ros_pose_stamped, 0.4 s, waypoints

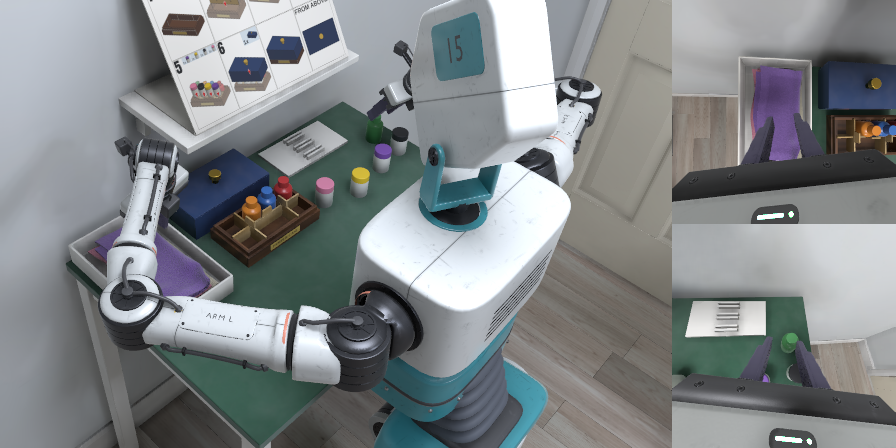R 545 -511 116, 57 -14 -81, -24 -97 0, 44. L 602 150 142, 30 -12 -95, 10 -98 15, 37. Base. Camera -263 754 1194, 41 -58 -70, -76 -64 8
right_pose: {position: {x: 0.5450, y: -0.5112, z: 0.1162}, orientation: {x: 0.945, y: -0.116, z: 0.304, w: 0.036}}
right_gripper: {position: 0.0438}
left_pose: {position: {x: 0.6022, y: 0.1500, z: 0.1416}, orientation: {x: 0.984, y: 0.061, z: 0.150, w: 0.069}}
left_gripper: {position: 0.0370}
base: {forward: 0.0000, left: 0.0000, turn_left: 0.000}

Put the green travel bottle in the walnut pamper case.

right_pose: {position: {x: 0.5682, y: -0.5344, z: 0.0883}, orientation: {x: 0.944, y: -0.117, z: 0.305, w: 0.038}}
left_pose: {position: {x: 0.6023, y: 0.1500, z: 0.1414}, orientation: {x: 0.985, y: 0.061, z: 0.149, w: 0.069}}
base: {forward: 0.0000, left: 0.0000, turn_left: 0.001}
